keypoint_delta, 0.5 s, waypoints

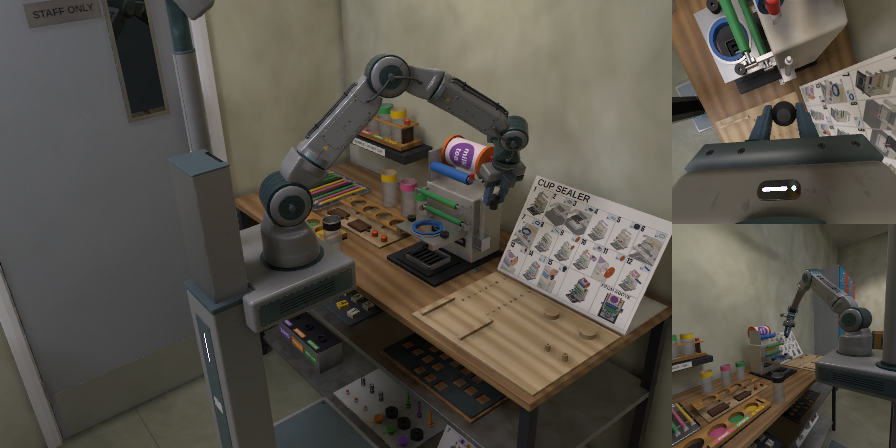R 382 759 1574, -10 94 31, 95 0 32, 33. Base. Camera 1785, -3 46 89, 100 7 0

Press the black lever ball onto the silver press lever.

R492480574504500498482500500 B500500500
